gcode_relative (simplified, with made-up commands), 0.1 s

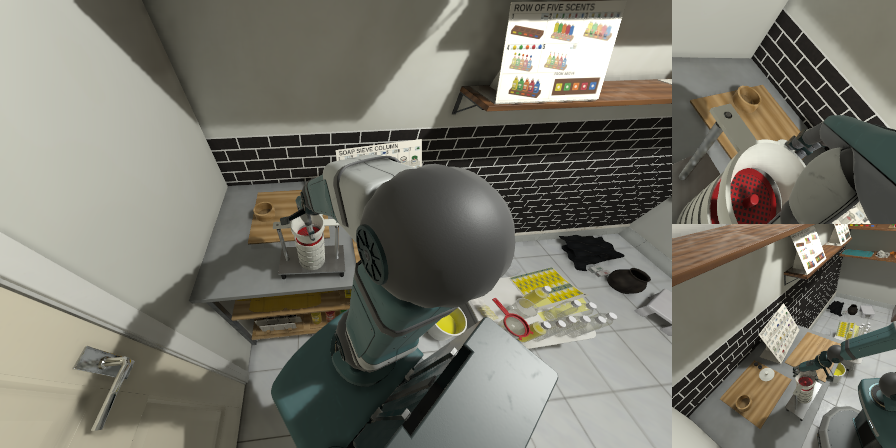R 427 -107 1062, 0 1 -100, 94 -33 0, 96, tips 14 -14 122, 22 108 123, 4 106 125. Base. Head -39 49. Camera 0 123 1598, 51 -42 -75, -63 -77 0

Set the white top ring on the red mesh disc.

G91 G1 X0.0 Y0.0 Z-1.4 A0.0 B0.0 C0.0 S90.8
